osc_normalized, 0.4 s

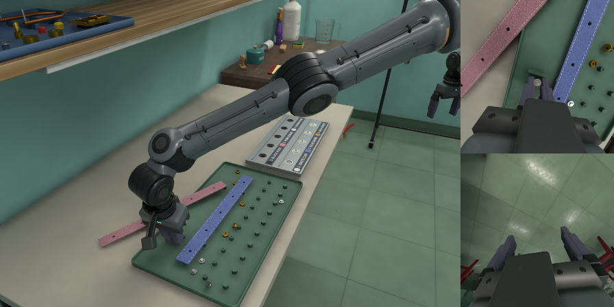R 527 -269 46, 0 0 -100, 0 -100 0, 94. L 115 834 26, 24 -15 -96, -53 -85 0, 15. Base. Camera -502 835 627, 83 -19 -52, -23 -97 -1

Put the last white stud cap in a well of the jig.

[0.000, 0.000, 0.000, 0.000, 0.000, 0.000, -1.00, -0.003, 0.003, 0.032, 0.170, 0.315, 0.024, 0.82, 0.000, 0.000, 0.000]
